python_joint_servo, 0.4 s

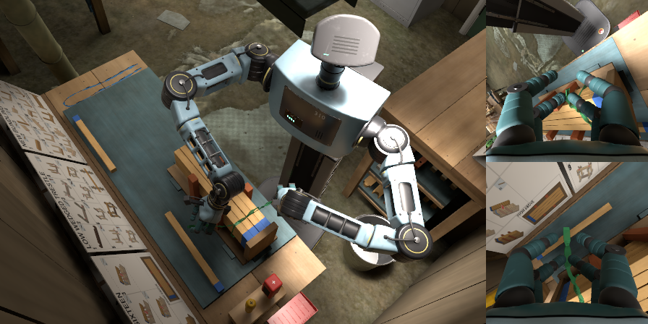R joints 100 22 -109 99 72 -81 -139, 526 -86 234, 38 -21 -90, -75 -64 -16, 23, tips 18 -20 131, 19 20 131, -19 9 128, -19 -9 128. L joints 77 48 -84 124 -73 81 114, 292 72 245, -38 -28 -88, 67 57 -47, 26, tips 19 21 131, 19 -21 131, -19 -8 128, -19 9 128. Torso joints 830. Base. Camera 829 253 1414, -42 -27 -87, -62 78 5
right.servo_j([1.744, 0.383, -1.898, 1.720, 1.256, -1.417, -2.427])
right.gripper.move(0.023)
right.move_thumb(0.018, -0.020, 0.131)
right.move_index(0.019, 0.020, 0.131)
right.move_middle(-0.019, 0.009, 0.128)
right.move_ring(-0.019, -0.009, 0.128)
left.servo_j([1.348, 0.836, -1.470, 2.169, -1.279, 1.422, 1.993])
left.gripper.move(0.026)
left.move_thumb(0.019, 0.021, 0.131)
left.move_index(0.019, -0.021, 0.131)
left.move_middle(-0.019, -0.008, 0.128)
left.move_ring(-0.019, 0.009, 0.128)
torso.move(0.830)
base.move(0.000, 0.000, 0.000)

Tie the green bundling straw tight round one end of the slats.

right.servo_j([1.748, 0.515, -1.844, 1.885, 1.372, -1.529, -2.106])
right.move_thumb(0.018, -0.019, 0.131)
right.move_index(0.019, 0.019, 0.131)
right.move_middle(-0.019, -0.004, 0.121)
right.move_ring(-0.019, 0.004, 0.121)
left.servo_j([1.450, 0.705, -1.486, 2.081, -1.367, 1.649, 1.637])
left.move_thumb(0.019, 0.021, 0.132)
left.move_middle(-0.019, 0.004, 0.121)
left.move_ring(-0.019, -0.004, 0.121)
